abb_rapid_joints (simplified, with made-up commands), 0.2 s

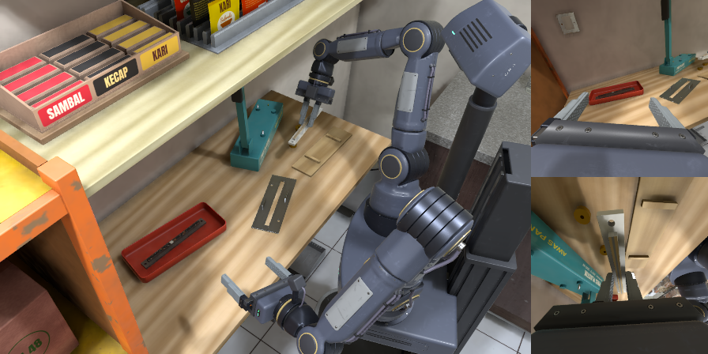R joints 36 5 5 101 16 75 66, 370 -324 103, 12 55 -82, -98 22 1, 21. L joints 41 -3 -14 133 76 76 20, 365 294 153, 81 -58 -13, -59 -76 -27, 110. Torso joints 434. Base. Camera 176 830 998, 20 -69 -70, -96 -28 0
T_ROB_R: MoveAbsJ [36.1,5.4,5.0,101.3,15.5,75.0,66.3], v10, fine, tool0;
T_ROB_R: g_MoveTo 21.1;
T_ROB_L: MoveAbsJ [41.5,-3.4,-14.2,132.5,76.3,75.7,19.7], v10, fine, tool0;
T_ROB_L: g_MoveTo 110.0;
Set_torso [433.7];
Set_base [0.0,0.0,0.0];

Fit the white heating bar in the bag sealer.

T_ROB_R: MoveAbsJ [36.5,13.2,10.8,91.0,13.1,77.7,69.5], v300, fine, tool0;
T_ROB_R: g_MoveTo 16.4;
T_ROB_L: MoveAbsJ [41.5,-3.4,-14.2,132.5,76.3,75.7,19.6], v10, fine, tool0;
